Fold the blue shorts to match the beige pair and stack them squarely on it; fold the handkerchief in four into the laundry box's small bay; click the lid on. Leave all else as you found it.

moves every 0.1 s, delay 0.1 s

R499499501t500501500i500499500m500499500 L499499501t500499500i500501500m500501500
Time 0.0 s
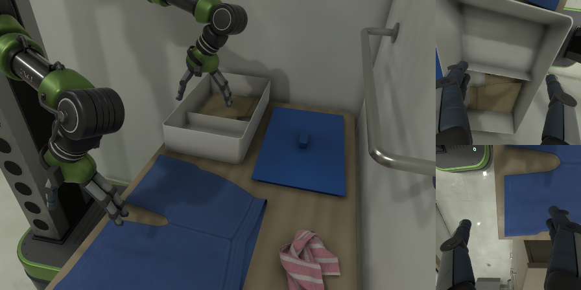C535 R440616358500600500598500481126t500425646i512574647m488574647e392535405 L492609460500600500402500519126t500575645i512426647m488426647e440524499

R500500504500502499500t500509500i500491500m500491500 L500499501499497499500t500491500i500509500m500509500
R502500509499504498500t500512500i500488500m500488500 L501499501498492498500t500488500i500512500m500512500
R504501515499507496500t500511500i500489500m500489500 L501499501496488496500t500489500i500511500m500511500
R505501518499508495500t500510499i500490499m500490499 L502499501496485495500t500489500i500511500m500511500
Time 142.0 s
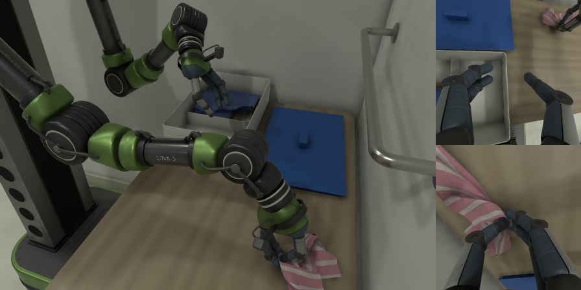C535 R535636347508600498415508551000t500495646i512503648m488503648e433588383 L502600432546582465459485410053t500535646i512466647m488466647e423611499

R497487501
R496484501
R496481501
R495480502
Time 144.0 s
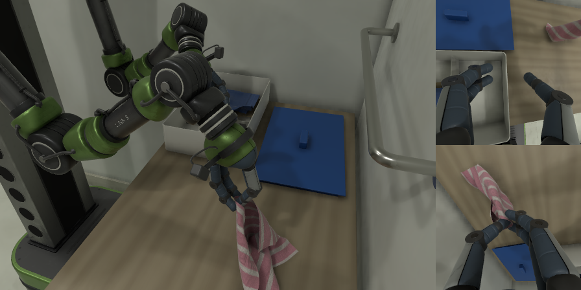C535 R511603354515599496417515554000t500495646i512503648m488503648e419599388 L502600432546582465459485410053t500535646i512466647m488466647e423611499

R475490508500501499500
R475492508
R476492508500501499500
R477494507
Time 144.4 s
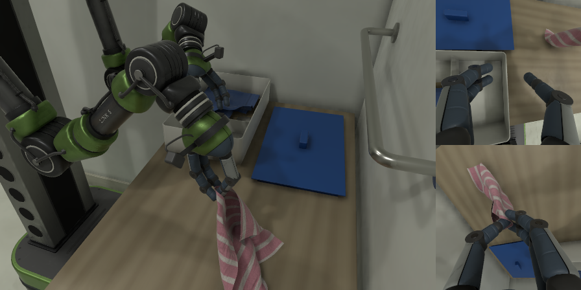C535 R502600357516599495418516555000t500495646i512503648m488503648e414602389 L502600432546582465459485410053t500535646i512466647m488466647e423611499

R479495507
R481496506500501500500
R483497506
R484498505500501500500
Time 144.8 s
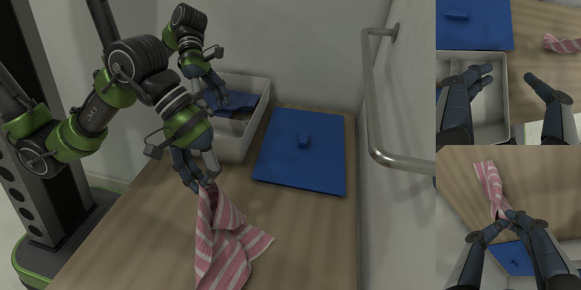C535 R495598359517598495418517555000t500495646i512503648m488503648e410604391 L502600432546582465459485410053t500535646i512466647m488466647e423611499

R489498504
hold
hold
hold
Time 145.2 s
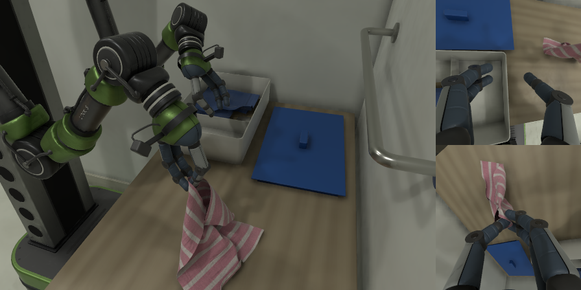C535 R492598360517598495419517556000t500495646i512503648m488503648e408605391 L502600432546582465459485410053t500535646i512466647m488466647e423611499

hold
L499500501
R499497500
R499493500e501495500 Le498496501
